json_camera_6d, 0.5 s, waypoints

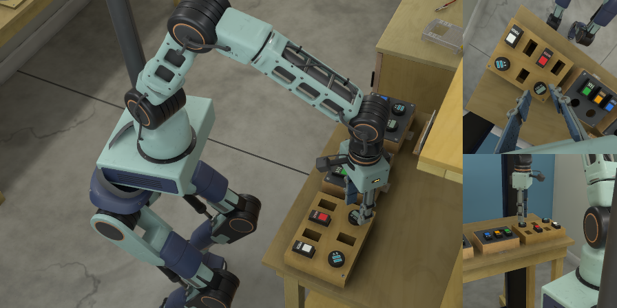R 274 114 1274, 9 63 77, -36 -70 62, 46. Camera 1165, -9 -63 -77
{"arm": {"position": [0.274, 0.114, 1.274], "rotation": [-0.930, 0.331, -0.162, -0.357, -0.702, 0.616], "gripper": 0.046}}

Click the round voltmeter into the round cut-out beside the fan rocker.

{"arm": {"position": [0.278, 0.129, 1.294], "rotation": [-0.930, 0.330, -0.161, -0.355, -0.702, 0.617], "gripper": 0.046}}
